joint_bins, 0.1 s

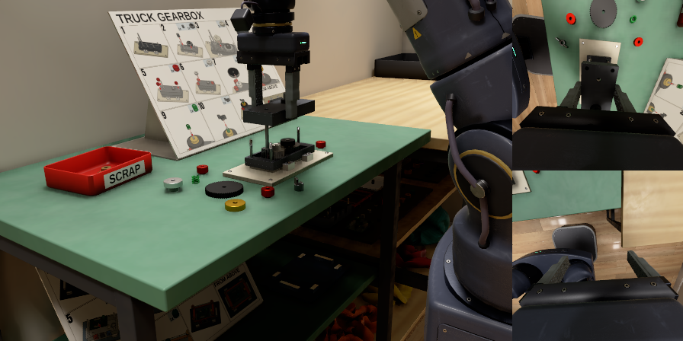R joints -16 -18 -4 108 -21 94 12, 266 -276 217, 0 0 -100, 0 -100 0, 110. L joints -22 33 8 85 -23 73 -50, 469 45 105, 0 0 -100, 100 3 0, 57. Torso joints 396. Camera -22 703 263, 60 -74 -31, -78 -62 -3

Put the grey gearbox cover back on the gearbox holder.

128 128 128 128 128 128 128 255 128 129 128 129 128 127 128 108 128
